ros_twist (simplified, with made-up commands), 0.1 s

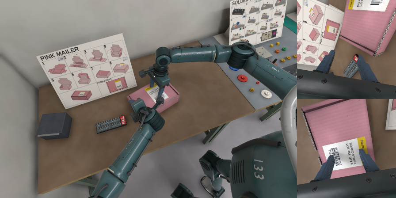R 574 -71 899, 4 18 -98, 98 -18 0, 61. L 556 84 932, 74 -12 -66, -65 11 -75, 57. Base. Camera 232 261 1572, 41 -34 -85, -69 -72 -5

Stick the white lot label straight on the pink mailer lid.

right_twist: {linear: {x: -0.010, y: 0.004, z: -0.034}, angular: {x: 0.00, y: 0.00, z: 0.00}}
right_gripper: {position: 0.072}
left_twist: {linear: {x: 0.087, y: 0.210, z: 0.043}, angular: {x: 0.08, y: 0.60, z: 0.00}}
left_gripper: {position: 0.081}
cmd_vel: {linear: {x: 0.000, y: 0.000}, angular: {z: 0.00}}
